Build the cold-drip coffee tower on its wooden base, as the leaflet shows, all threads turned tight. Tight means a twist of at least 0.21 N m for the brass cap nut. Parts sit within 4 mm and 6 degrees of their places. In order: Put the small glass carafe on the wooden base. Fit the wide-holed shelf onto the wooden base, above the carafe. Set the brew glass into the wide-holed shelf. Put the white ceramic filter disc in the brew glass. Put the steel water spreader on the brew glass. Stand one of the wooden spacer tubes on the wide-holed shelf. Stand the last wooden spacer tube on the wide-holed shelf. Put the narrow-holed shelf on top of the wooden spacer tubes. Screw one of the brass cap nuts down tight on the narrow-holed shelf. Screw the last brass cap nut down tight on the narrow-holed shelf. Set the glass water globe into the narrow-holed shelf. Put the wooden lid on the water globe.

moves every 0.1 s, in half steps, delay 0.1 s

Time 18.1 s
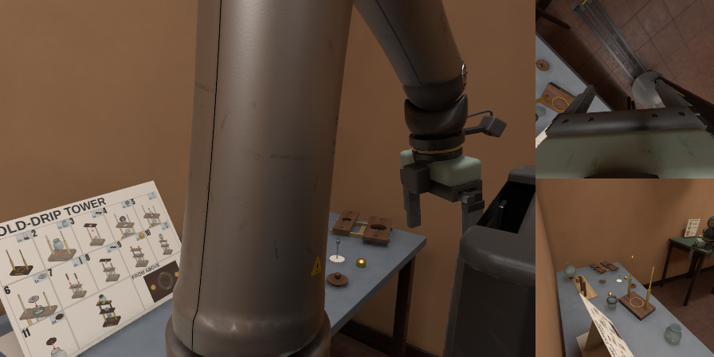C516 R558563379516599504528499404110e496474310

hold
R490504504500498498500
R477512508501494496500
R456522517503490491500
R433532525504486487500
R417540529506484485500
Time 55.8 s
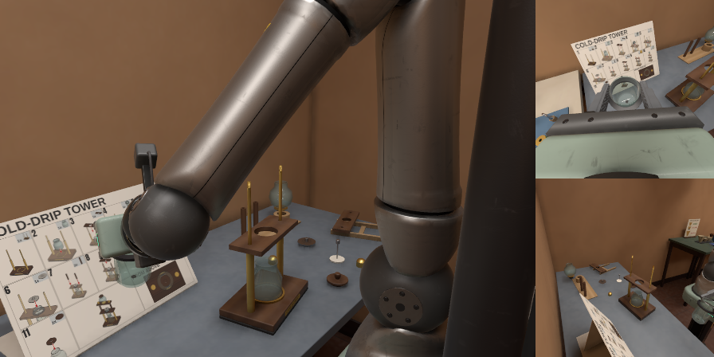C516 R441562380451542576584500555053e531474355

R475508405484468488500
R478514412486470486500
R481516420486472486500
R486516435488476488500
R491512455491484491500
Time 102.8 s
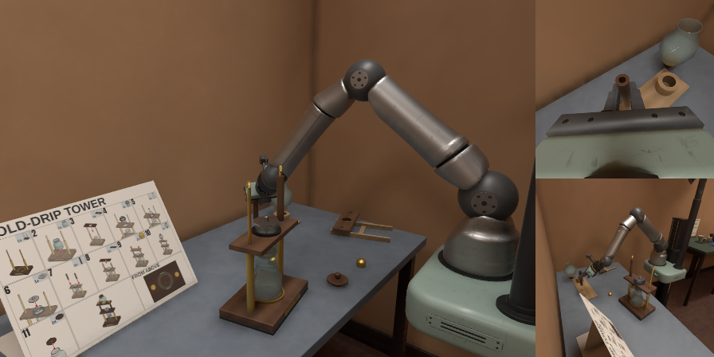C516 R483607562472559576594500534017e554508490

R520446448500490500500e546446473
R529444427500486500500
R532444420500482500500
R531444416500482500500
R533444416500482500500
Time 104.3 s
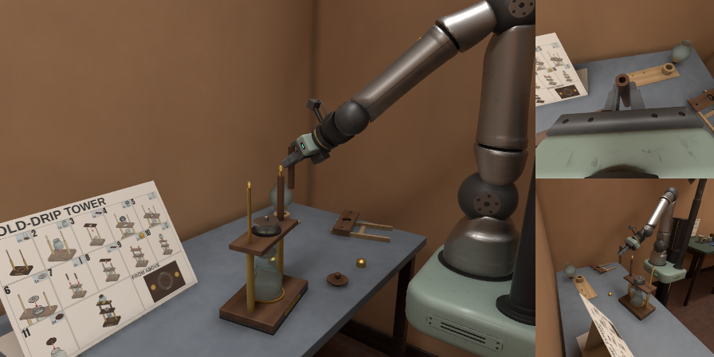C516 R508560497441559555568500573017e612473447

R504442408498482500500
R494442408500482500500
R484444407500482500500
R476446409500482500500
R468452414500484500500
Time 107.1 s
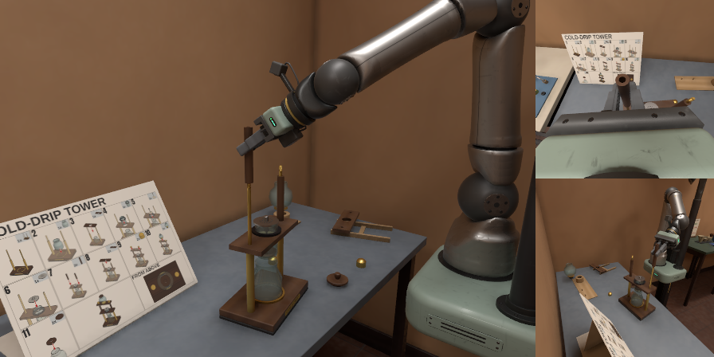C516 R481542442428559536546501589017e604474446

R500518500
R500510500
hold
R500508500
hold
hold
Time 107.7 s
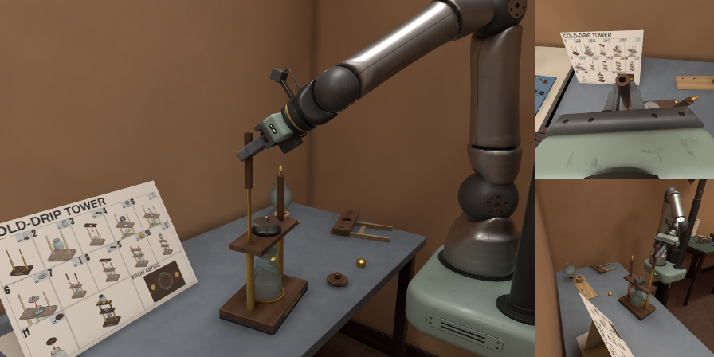C516 R481544442427558537546501589017e603474446

R498506502
hold
R498504500
hold
R498504498
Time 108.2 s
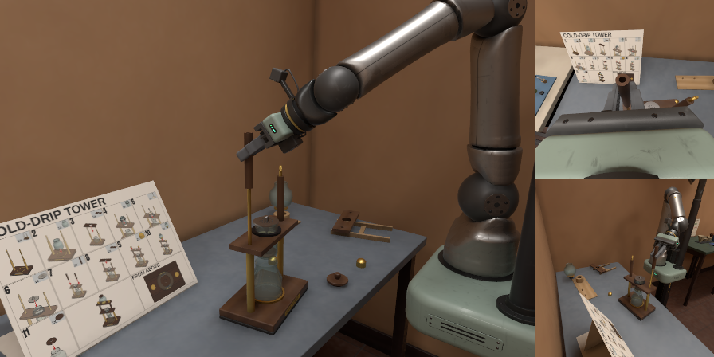C516 R481544442428559536546501589017e603474446

R500504498
R502504498
R502504500
hold
R502504502
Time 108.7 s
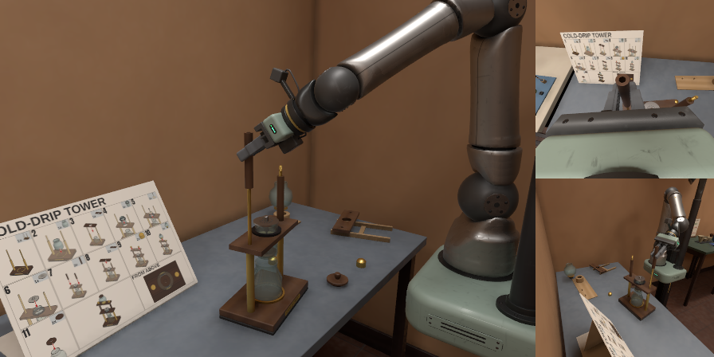C516 R481544442427558537546501589017e603474446

R500504502
R501504504
R498504502
R498504502500500498500
R498506500
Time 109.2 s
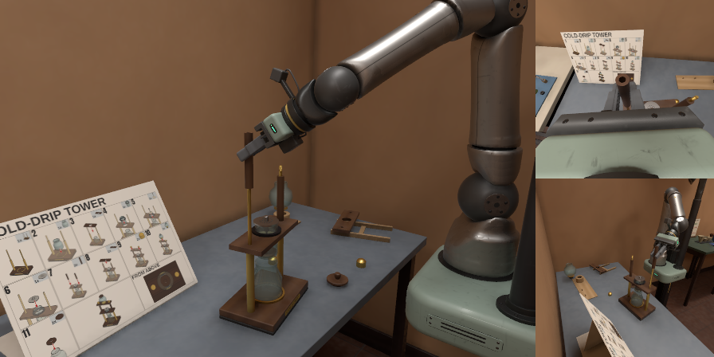C516 R481544442427559536545501589017e603474446

R500508500
R500510500
hold
hold
R498508500
R498504500
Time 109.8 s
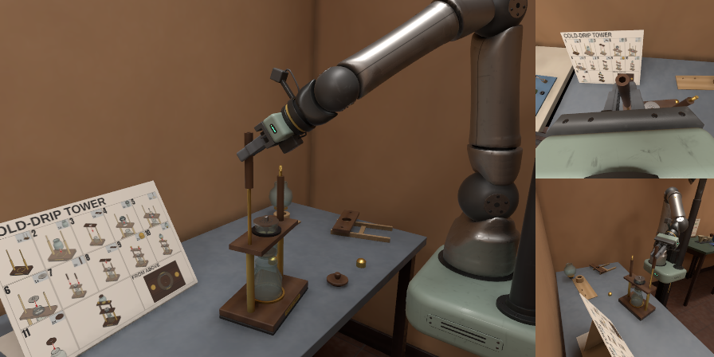C516 R481544442427558536545501589017e603474446

hold
hold
R500504498
hold
R502504500
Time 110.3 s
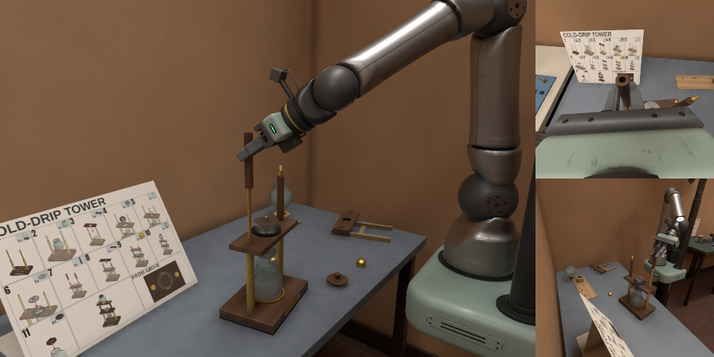C516 R481544442428559536545501589017e603474446

hold
R502504502
R500504502
hold
R498504502
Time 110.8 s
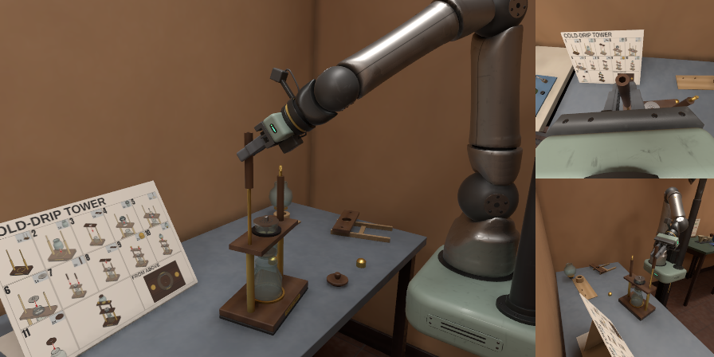C516 R481544442427559536545501589017e603474446

R498504500
hold
R500506500
R500508500
R500510500
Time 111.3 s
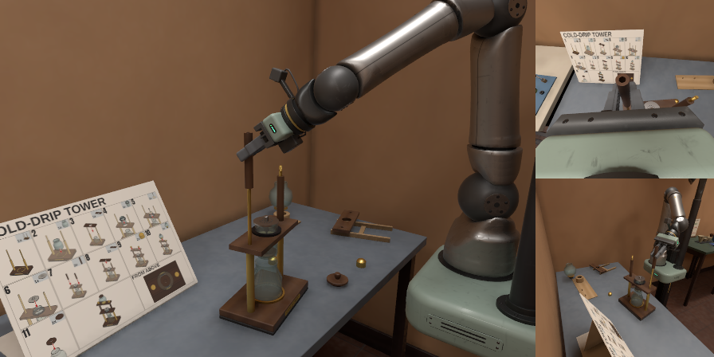C516 R481544442428559536545501589017e603474446

hold
hold
R498508502
R496506503
R496500501
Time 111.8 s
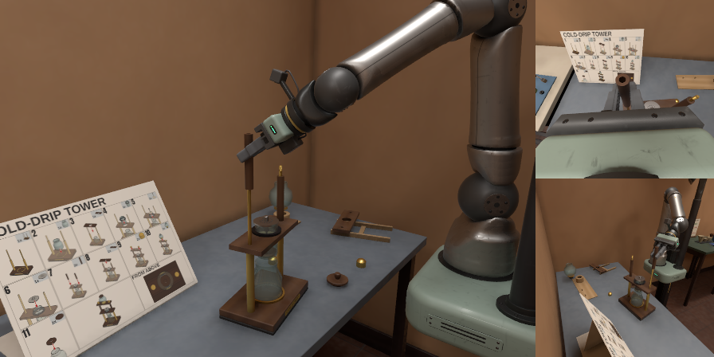C516 R481545442428559536545501589017e603474446

hold
R500498498
R501500496
R504500497
R504500499
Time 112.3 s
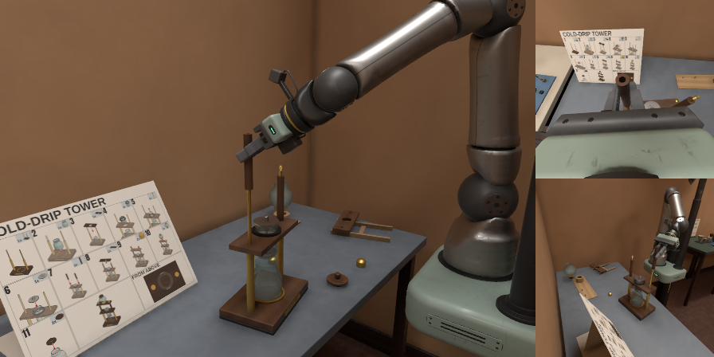C516 R481545441428559536546501589017e602474446

R504500501
R503500504
hold
R501500504
R499500504
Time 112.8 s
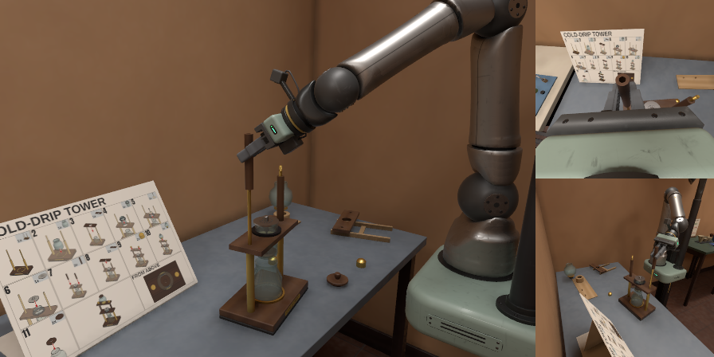C516 R482545442427559536545502589017e603474446

R496500503
R498502500
R502504500
R502504500
hold
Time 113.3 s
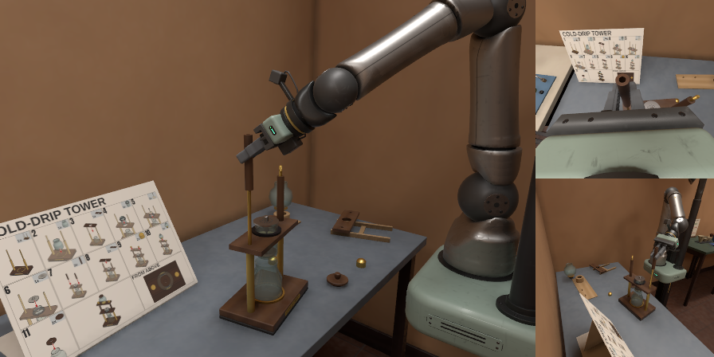C516 R481545442428559536545501589017e603474446

hold
R500516500
R500536500
R500558500
R500574500
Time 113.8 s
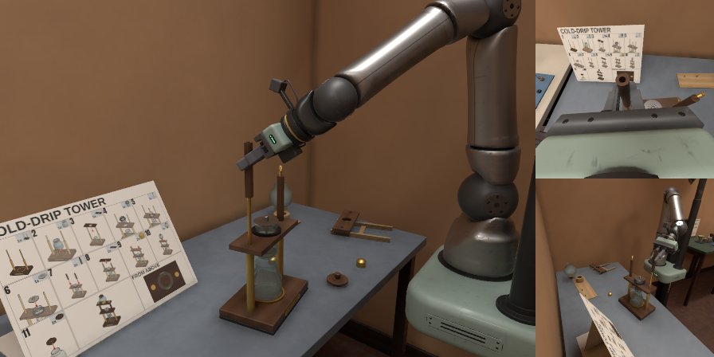C516 R481551442428559536545501589017e601474447

R500582500
R500580500
R500570500
R500558500
R500540502
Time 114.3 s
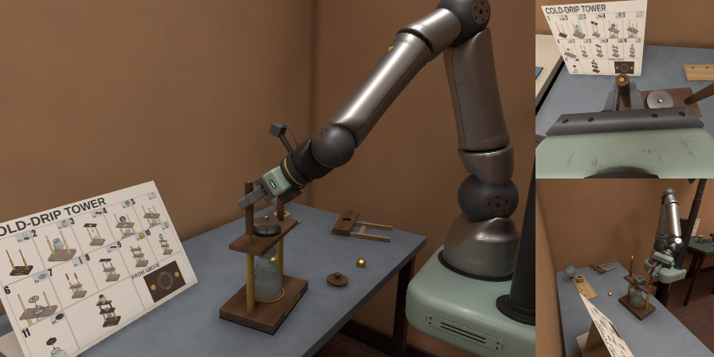C516 R481571442428559536545501589017e588477448

R500524502
R500510500
hold
hold
R500500500500500500524
hold
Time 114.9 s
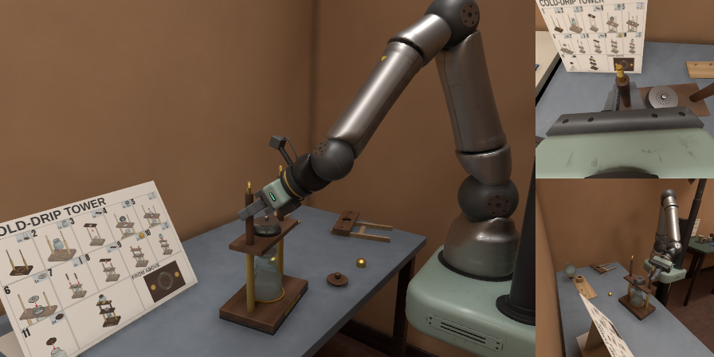C516 R481576442428559536545501589017e583479448

hold
hold
hold
hold
hold
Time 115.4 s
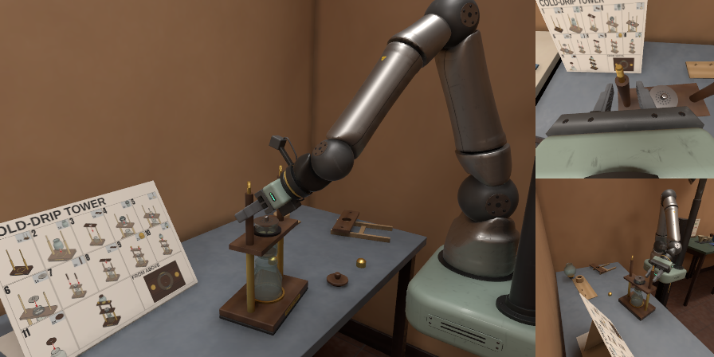C516 R481576442428559536545501589041e583479448

R502498500
R513494494
R528488486
R545482479
R558474481500504500505
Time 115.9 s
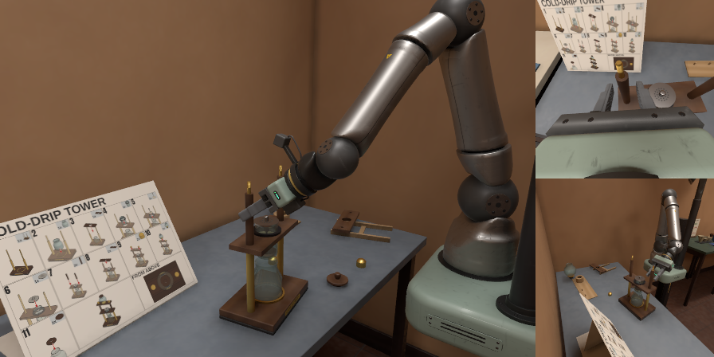C516 R484574440428559536545501589041e586478448

R556472508500510500500
R548470537500518500507
R545468566500524498500
R545464582500530498508
R546462590500532498500
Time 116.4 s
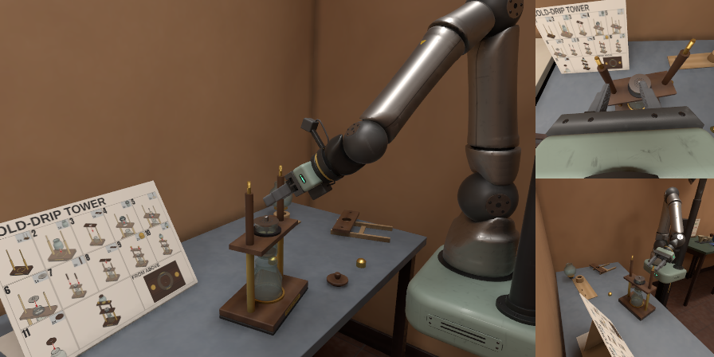C516 R499566446433559545556501583053e603474446

R546462590500532498507
R547462592500534500500
R547466592500534500508
R549474594500534498500
R551486595500534498508
